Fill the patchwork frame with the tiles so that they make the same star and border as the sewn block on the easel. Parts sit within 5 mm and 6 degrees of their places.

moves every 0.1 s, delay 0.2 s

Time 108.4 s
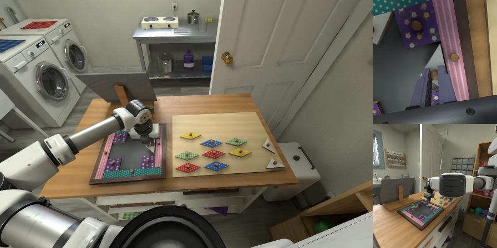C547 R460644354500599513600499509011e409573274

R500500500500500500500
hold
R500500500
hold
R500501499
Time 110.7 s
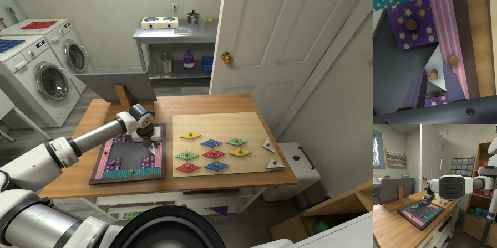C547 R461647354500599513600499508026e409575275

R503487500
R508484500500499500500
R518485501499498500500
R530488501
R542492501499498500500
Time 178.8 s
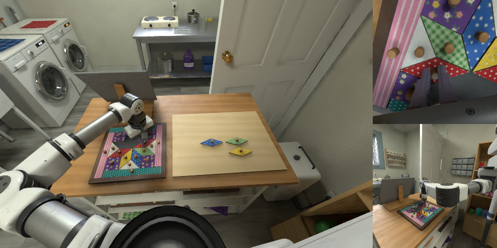C547 R453646358501600499427500431011e411583279

hold
R500497500
R500492500
R503487500
R508484499
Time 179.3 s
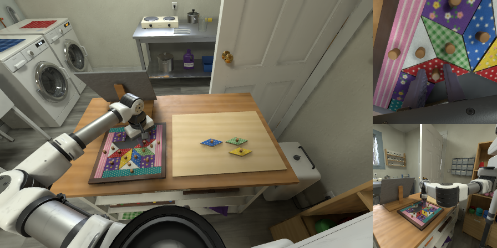C547 R453646358501600499427500432026e411582279

R518484498500499500500
R530488497
R541492496500499500500
R549497496500498500500e510501524
R554500495e513504528
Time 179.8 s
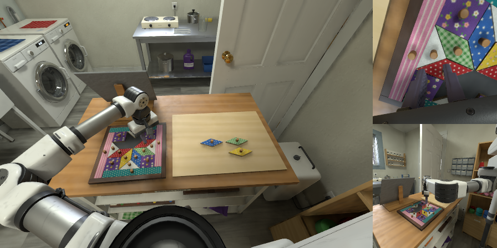C546 R460638357501600499427500432026e412579282

R556501494e516505531
R556500494500498499500
R555500494
R555500495500498500500
R555500494
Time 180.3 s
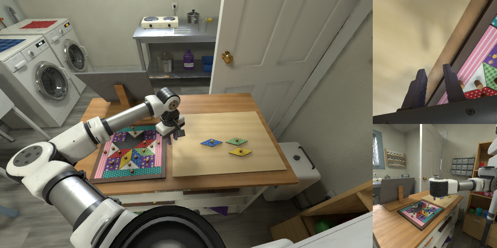C546 R488638355501600499429500429026e419580297

R555500494500499500500
R555500494500498499500
R555500495
R555500495500499500500
R555500494500498500500e543504530
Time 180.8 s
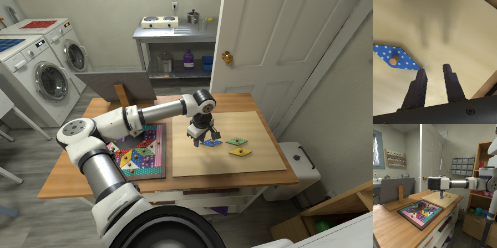C546 R517637352500600499431499427026e435580317

R555500494
R553500495500499499500
R548500495500499499500
R540501495
R531503496500499500500
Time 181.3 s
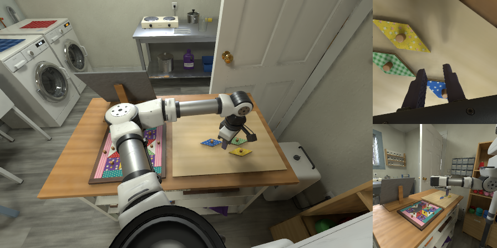C547 R546637349500600499433499425026e459580332

R521505498
R512507499
R505506500
hold
R500500500
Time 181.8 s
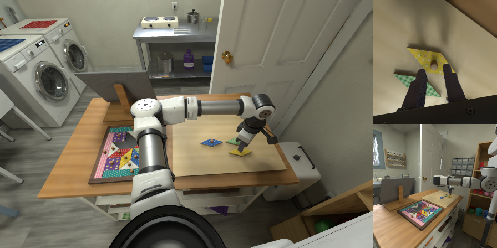C547 R561639347500600498435498424026e472581337

hold
hold
R500504500
R500508500
R500511500
R500511500
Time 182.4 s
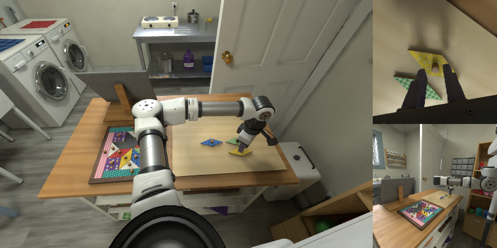C546 R561641347500600498434499424026e473581337

R500508500
R500505500
hold
hold
hold
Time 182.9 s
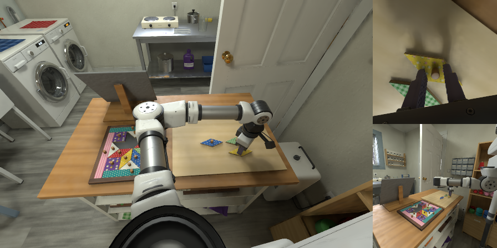C547 R561645347500600498434499424026e473584337

R500500500500500500474
hold
hold
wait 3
R500496500
R500490500
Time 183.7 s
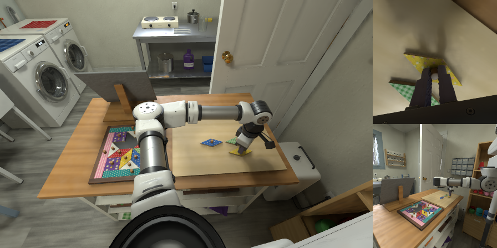C547 R561645347500600498434499424011e473584337

R497484500500499500500
R492480501500497500500
R482481503500495500500
R470485505500492500500e472496491
R459491506500488500500e463500486
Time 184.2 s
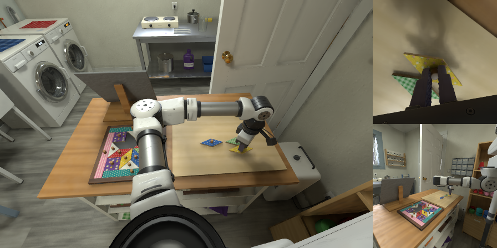C547 R560639347500600498436499423011e471580337

R451496507500485500500
R447500509500485500500
R445501509499484500500
R445500509499484501500
R445500508500484501500
